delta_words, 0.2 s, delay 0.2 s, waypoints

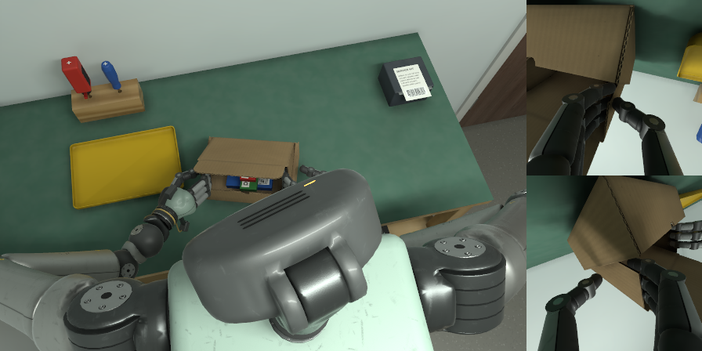R 86 1057 480, -61 25 75, -78 -31 -54, 41, tips 0 -27 145, 23 27 147, 0 31 147, -23 37 147. L -160 1074 493, 44 28 85, -89 22 39, 0, tips 0 5 144, 23 -7 147, 0 -10 148, -23 -12 147. Base. Camera 2004, 0 91 41, 100 0 0

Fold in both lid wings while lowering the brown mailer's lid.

R left 10 up 20 near 30 tipnear 8 cw 2 tipleft 15 close 8t500500500i500499500m500491499r500483497 L left 8 away 2 tipaway 0t500489494i500507496m500511495r500510496 B500499500
